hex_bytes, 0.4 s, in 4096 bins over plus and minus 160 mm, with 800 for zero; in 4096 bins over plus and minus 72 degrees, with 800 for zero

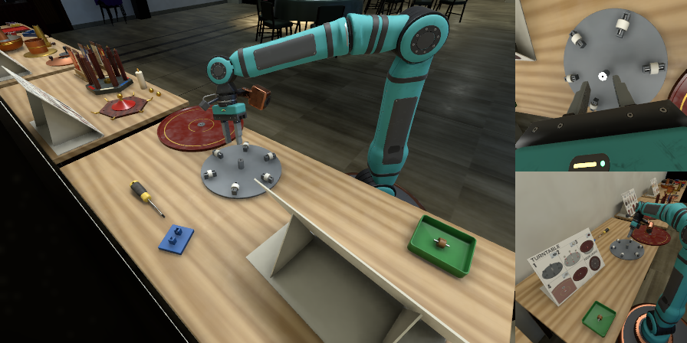R -93 475 693, 10 94 -32, -79 27 55, 42. Base. Camera 603, -1 67 74, 100 2 0

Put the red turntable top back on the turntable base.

4BFB9366692599BA41B87800800800
